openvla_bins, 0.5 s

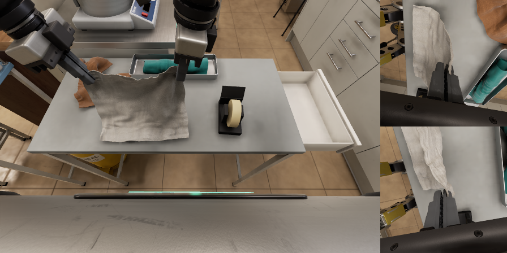R -21 -121 364, -21 46 86, 0 -88 47, 2. L -241 -115 374, 29 45 85, 0 -88 47, 2. Base. Head 0 62. Camera 1253, 0 -47 -88

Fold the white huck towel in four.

128 115 161 128 128 128 13 128 115 161 128 128 128 0 128 128 128 128 128
